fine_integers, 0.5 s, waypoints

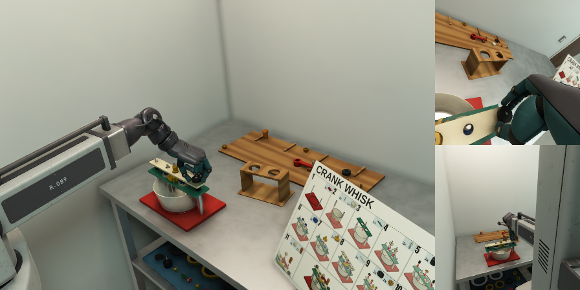R 641 108 1010, 0 0 -100, 80 -59 0, 29, tips 14 25 122, 24 68 123, 6 70 124, -8 28 66, -17 31 57. Base. Camera 176 -913 1701, 42 78 -47, 84 -52 -11
64080,10776,100958,-28038,-14136,54,2922,1421,2452,12204,2362,6795,12297,626,6953,12359,-835,2814,6606,-1652,3116,5670,0,0,0

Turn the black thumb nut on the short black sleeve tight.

63981,10805,101018,-16901,-26450,-64,2909,1521,2504,12204,2362,6919,12297,627,6976,12259,-822,3029,7438,-1734,3089,6717,-7,-9,0
